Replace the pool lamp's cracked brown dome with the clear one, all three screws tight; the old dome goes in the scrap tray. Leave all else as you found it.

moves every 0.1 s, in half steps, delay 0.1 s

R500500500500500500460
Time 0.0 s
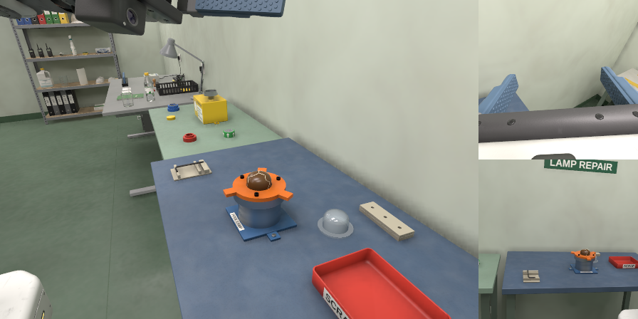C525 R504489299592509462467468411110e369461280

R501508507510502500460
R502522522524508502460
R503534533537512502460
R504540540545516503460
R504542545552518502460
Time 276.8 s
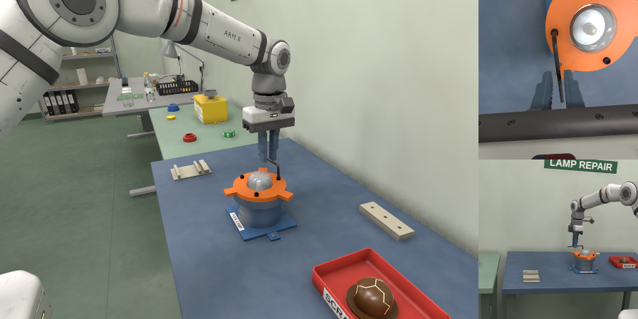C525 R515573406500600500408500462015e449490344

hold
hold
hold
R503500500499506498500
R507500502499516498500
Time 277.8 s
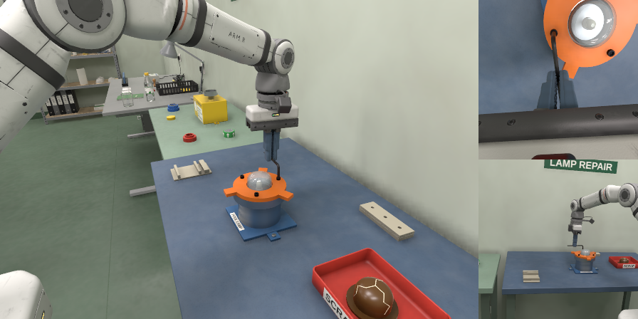C525 R517573406499600500402499481004e451492345

R515500503499530498500
R515502503499530498500
R520502502499534496500
R524502502499534496500
R528504503499534496500
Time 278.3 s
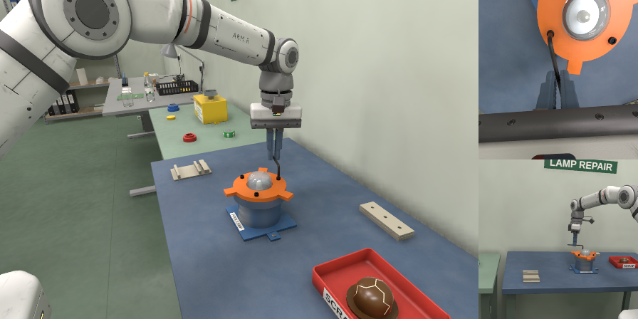C525 R518572406498600500400498503007e452494345

R504504502500496500500
hold
hold
hold
hold
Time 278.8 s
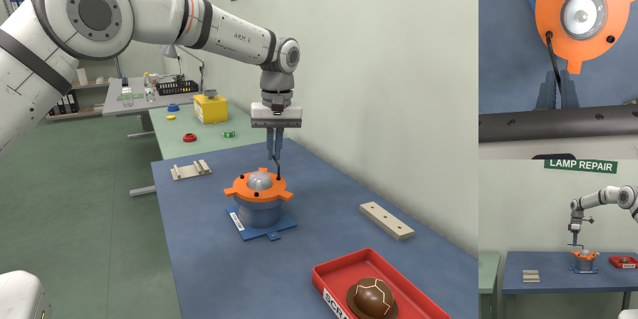C525 R518572406497600499400497501006e452494345

hold
R500508503501478494510
R497510502501456492509
R496510495501464494500
R500504487498486497500
R505498474496500498500
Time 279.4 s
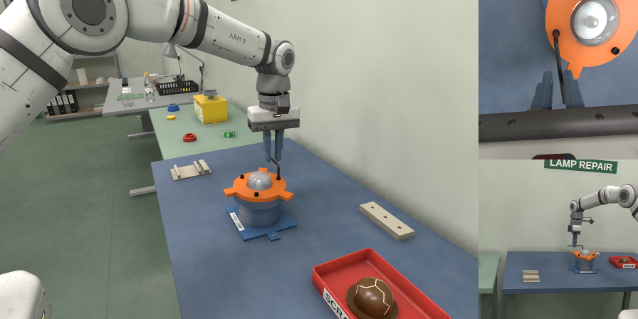C525 R518574406501600499402500479015e450492345

R505496468493502498500
R507498469
R504498476494500499500
hold
R501500494
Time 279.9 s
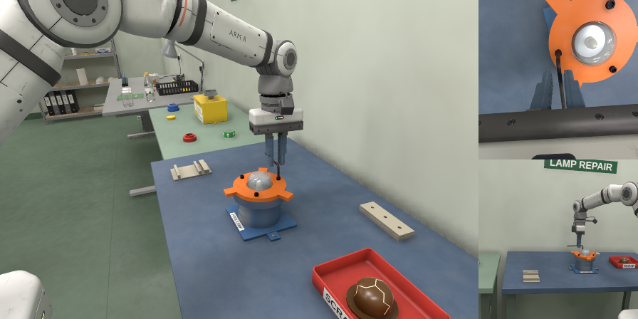C525 R519573399502600494402501479015e450490343

hold
hold
R498500501500496500485
R498500501500494500500
hold
R500498500502498499500
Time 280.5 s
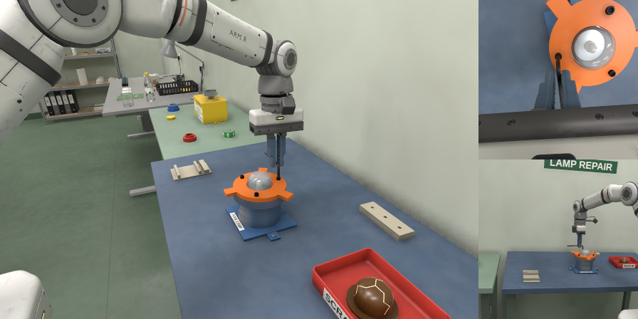C525 R519574399502600494403501477005e450490343

hold
hold
R502488499504500502500
R500476497511496504500
R495460497511476504500
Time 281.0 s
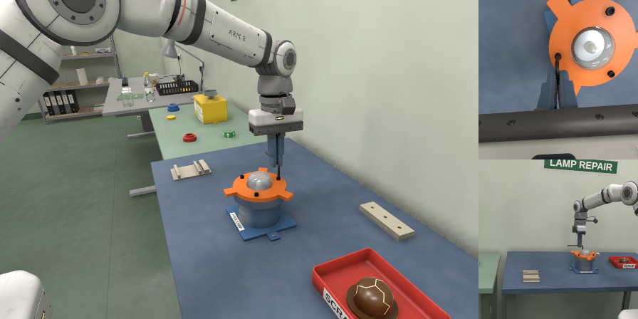C525 R519572399501600496403500476004e450489341

R480454498507450502500
R448462502501420502500
R418478503500396500500
R400492502500384500500
R400500499500384500500
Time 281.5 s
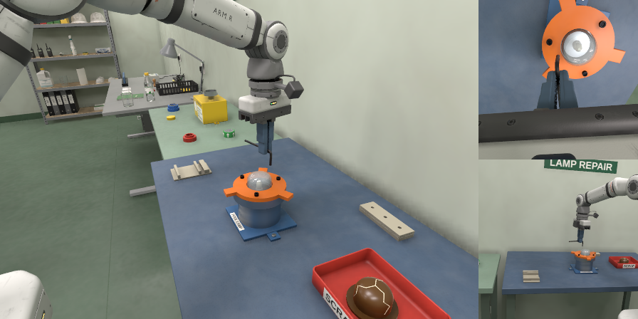C525 R507564399500600500434500424004e440479337

R425516495500396500500
R454526493500414500500
R481522495501448502500
R493508498501478502500
R499500498
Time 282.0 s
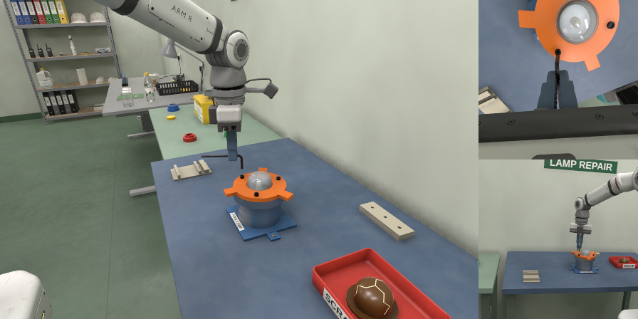C525 R494568398500600500500500400004e434475335

hold
hold
R503506495503474500500
R504512489506446501500
R505516486506436501500
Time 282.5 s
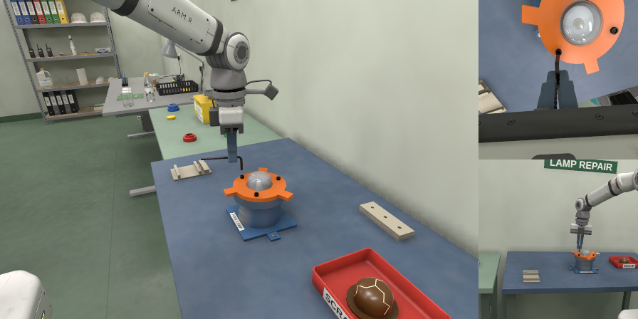C525 R494569397499600502518502402004e434475334

R504514489506444501500
R502512493504464502500
R500508497
R498506501
R497504500
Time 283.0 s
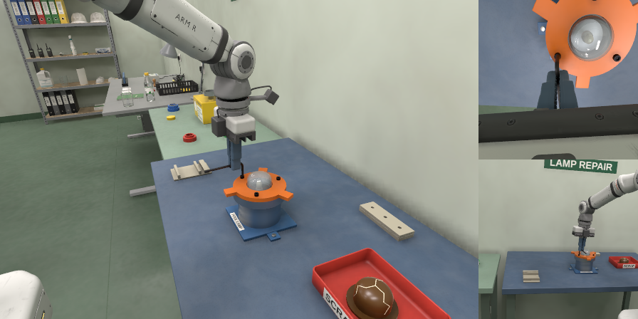C525 R495572396498600504544505410004e435475333

R499506498
R500508500
hold
hold
R499502506500528500500
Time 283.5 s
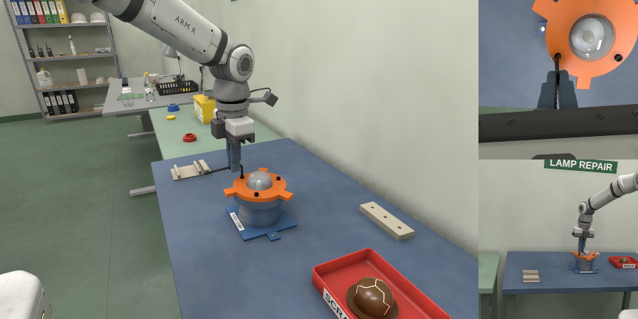C525 R494573396498600504543505410004e435475333

R497502510500558500500
R500502513500574500500
R500502513500576500500
R503502513500578500500
R503502513499576498500
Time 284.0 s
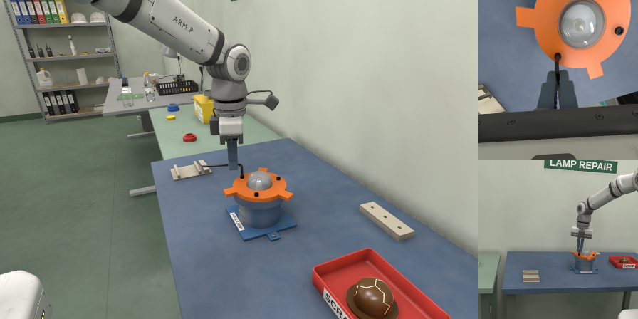C525 R494573398500600504489504401004e435475334

R500500497500486500500
hold
hold
hold
hold
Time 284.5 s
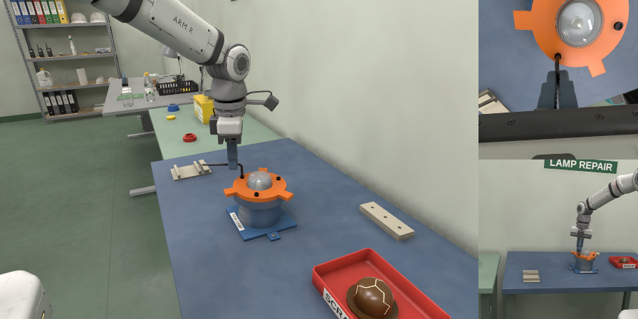C525 R494573398500600505495505400004e435475334

R502498499496498501511
R499496498490498500500
R492496499
R483500501
R473500501
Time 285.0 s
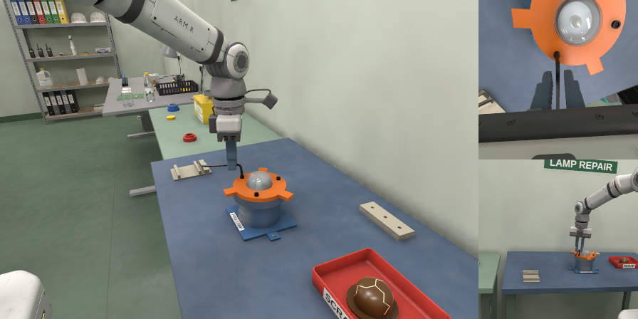C525 R492573398500600500495500400015e434475335

R466502501
R468502502
R474500500
hold
hold
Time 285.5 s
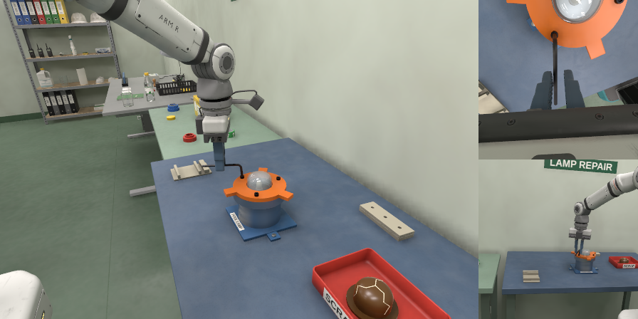C525 R486573398500600500496500400015e430473334

R500500500
hold
hold
R500500500500500500485
hold
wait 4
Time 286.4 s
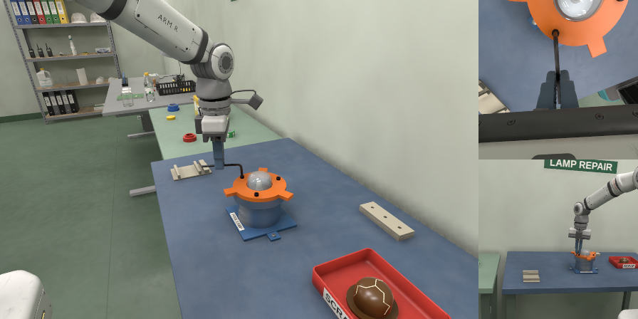C525 R486573398500600501495501400004e431473334

R500502500498504501500
R499502506498514501500
R500502510499522498500
R501502512499526498500
R501502512500526500500
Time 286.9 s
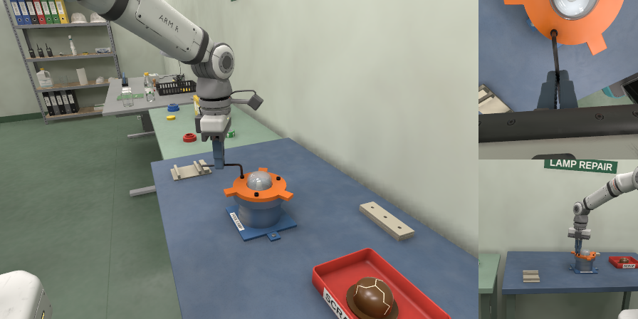C525 R486573400501600500484500401004e431474336

R503500513501526502500
R503502513500530500500
R505502513502532499500
R505502513502530499500
R505502513502530499500
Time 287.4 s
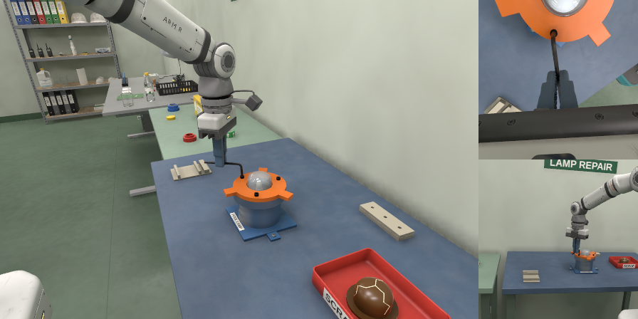C525 R487573402500600500463500407004e432476338

R505502513500530500500
R507502512502532499500
R507502512502532499500
R507502512500532497500
R510502513499530498500
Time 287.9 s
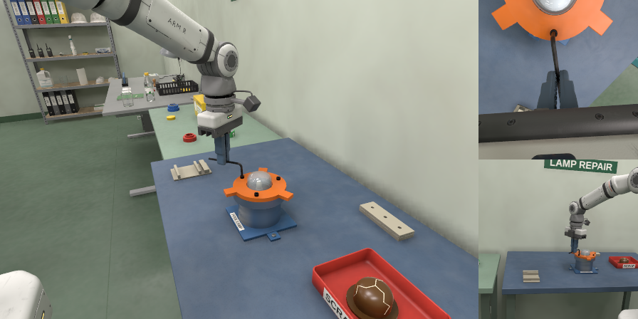C525 R488573405499600500443500418004e433477339

R510502513500532497500
R510502513502532499500
R511502511502532499500
R511502511502532499500
R511502511500532497500
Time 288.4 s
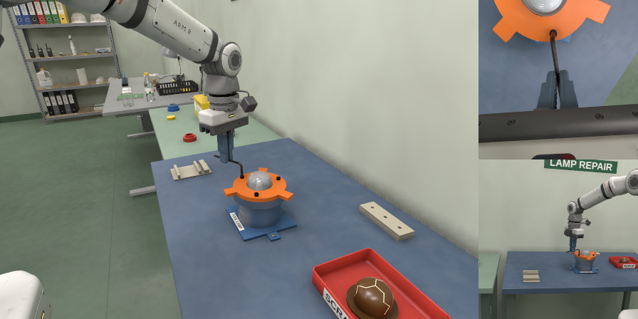C525 R490573407499600500425499434004e435479341

R513502510500532497500
R513502510500532497500
R515502509500532497500
R515502509500532497500
R515502509500532497500
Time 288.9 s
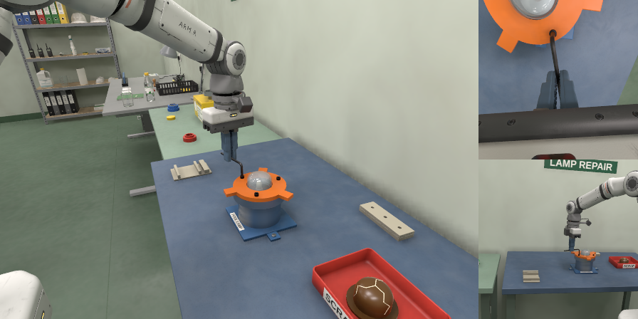C525 R492573409499600500412499453005e436481342

R516502508500532497500
R516502508500532497500
R516502508499532498500
R518502506499534498500
R518502506500534497500
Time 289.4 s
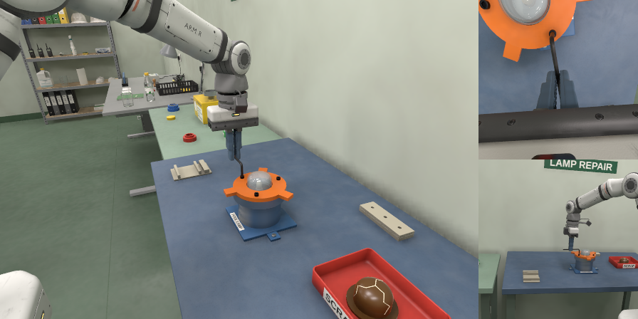C525 R495573410499600500403499474005e438482344

R519502505500532497500
R519502505499532496500
R521502504499534496500
R520502502500534497500
R520502502500532497500
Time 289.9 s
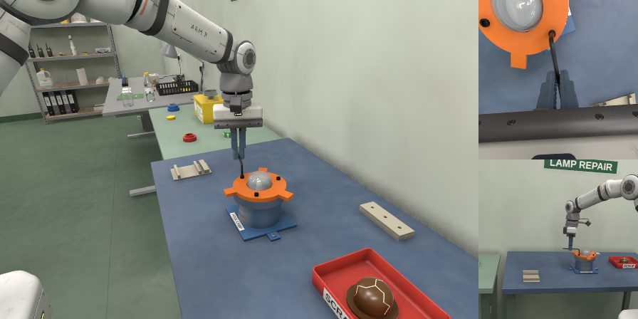C525 R498573410499600500400499498005e440484344

R521502501500532497500
R523502500500534497500
R523502500500534497500
R522504498498534497500
R522504498498532497500
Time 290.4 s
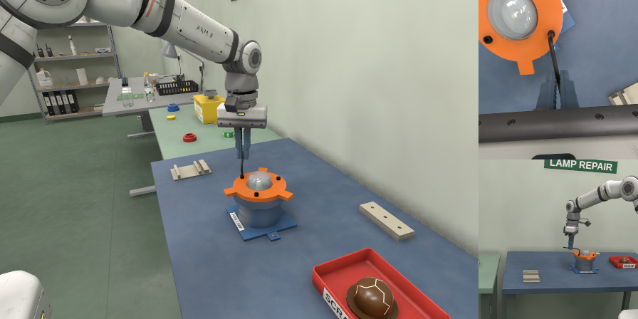C525 R500573410499600500402499521005e442485345

R522502496499532496500
R523502494499534496500
R523502494499534496500
R525504493498534497500
R524504492499534498500
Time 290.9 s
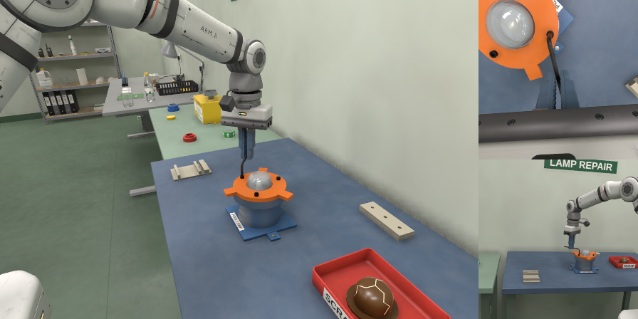C525 R503573410499600500410499543006e443486345

R525504490498534497500
R524504489499534496500
R523504487499532496500
R523504487498534497500
R522504486498534497500
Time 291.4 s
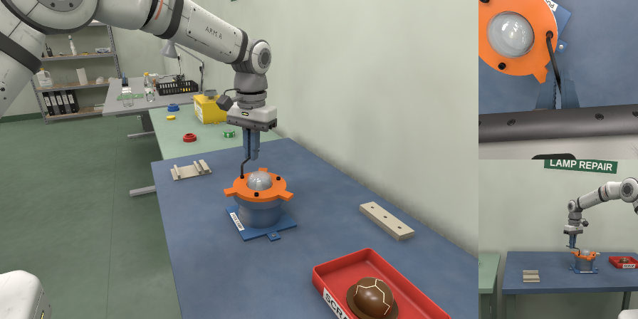C525 R505573408499600501422499562006e444486344

R523504484498534497500
R522504483498534497500
R524504482498534497500
R522504480498534497500
R521504478496534498500
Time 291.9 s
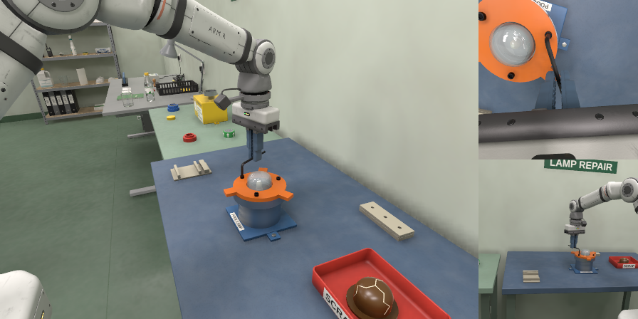C525 R507573407499600501439499579007e445486343

R521504478496534498500
R520504477496534498500
R519504475496534498500
R517504474496534498500
R517504474496534498500
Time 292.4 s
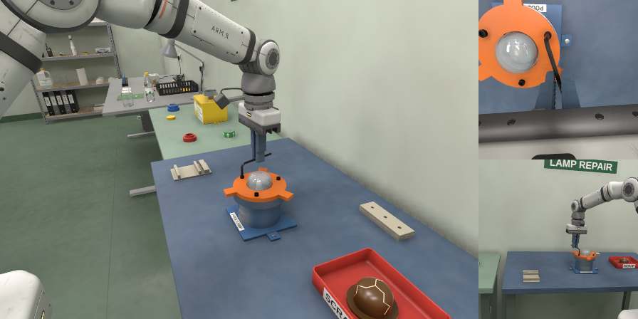C525 R509573405499600501459498591007e445486342

R516504472494534499500
R515504470494534499500
R512504470494534499500
R512504470494534499500
R511506469493534501500
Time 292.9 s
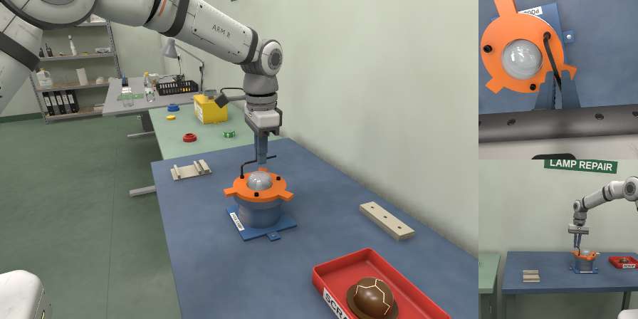C525 R510572402500600502481498598008e445485340

R500498497500498500500
hold
R500500500500494500500
hold
hold
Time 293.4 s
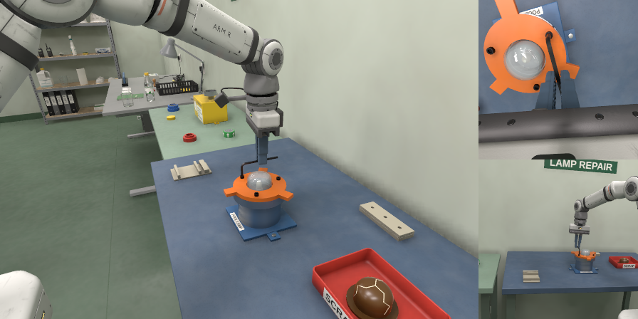C525 R511572402500600502481498598007e445485340

hold
hold
R500500497500512500500
R502500493500522500500
R501500489500530500500
R500500484500534500500
